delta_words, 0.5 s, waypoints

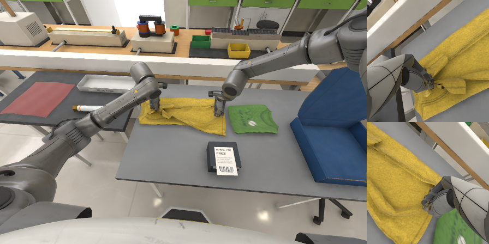R 180 582 490, 0 95 -30, 2 30 95, 0, tips 18 46 132, 26 56 136, 6 54 135, -11 56 132. L -144 566 524, -1 95 -31, -1 -31 -95, 0, tips 17 -43 136, 26 -55 136, 4 -52 134, -11 -51 131. Base. Head 6 53. Camera 619, 0 80 60, 100 0 0

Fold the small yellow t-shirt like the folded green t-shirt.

R right 1 down 14 away 3 tipnear 2t500501499i499498499m500500500r500500500 L down 23 away 5 tipnear 2t506454475i492526487m501509495r500499500 B500500500 E500500
